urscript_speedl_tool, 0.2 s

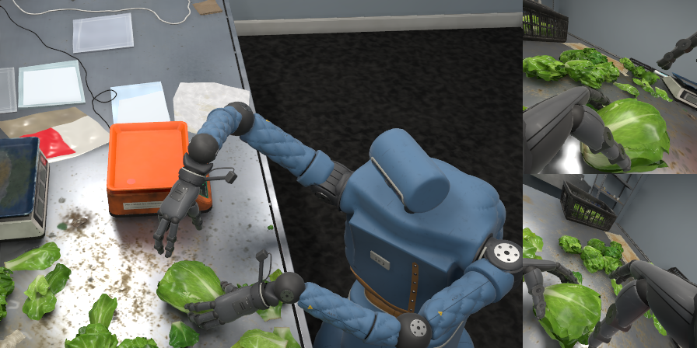R -136 1204 1204, 3 99 -10, -62 -5 -78, 96, tips 17 -13 122, 29 106 123, 6 107 125, -13 40 67. L -72 1333 1131, -57 56 61, 70 -7 71, 93, tips 17 9 123, 28 -100 124, 6 -102 125, -17 -95 121. Camera 1382, 3 64 77, 100 -4 0

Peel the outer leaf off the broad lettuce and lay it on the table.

speedl(in_tool([-0.010, 0.006, 0.107, 0.10, -0.15, 0.00]), a=5) # right
rq_move(0) # right
set_thumb([0.000, 0.000, 0.000]) # right
set_index([0.000, 0.000, 0.000]) # right
set_middle([0.000, 0.000, 0.000]) # right
set_ring([0.000, 0.000, 0.000]) # right
speedl(in_tool([0.000, 0.000, 0.000, 0.00, 0.00, 0.00]), a=5) # left
rq_move(49) # left
set_thumb([0.000, 0.000, 0.000]) # left
set_index([0.000, 0.000, 0.000]) # left
set_middle([0.000, 0.000, 0.000]) # left
set_ring([0.000, 0.000, 0.000]) # left
